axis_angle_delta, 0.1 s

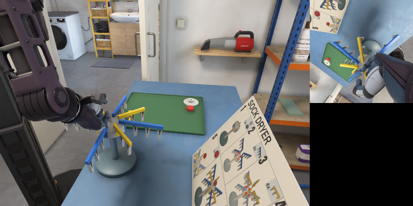R 187 -472 265, 73 68 -7, -3 -8 -100, 12, tips 14 22 90, 14 57 91, 5 36 62, -8 34 55, -18 33 50. Base. Camera 64 -943 556, 43 74 -52, 86 -50 -1

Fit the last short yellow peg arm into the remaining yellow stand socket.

position: 0.1 -0.1 -0.1; rotation: 0.48 0.87 -0.01 0.1; gripper: 1.2; thumb: 0.0 -0.1 0.0; index: 0.0 0.0 0.0; middle: 0.0 0.0 0.0; ring: 0.0 0.0 0.0; little: 0.0 0.0 0.0
base: 2.8 4.6 -3.2
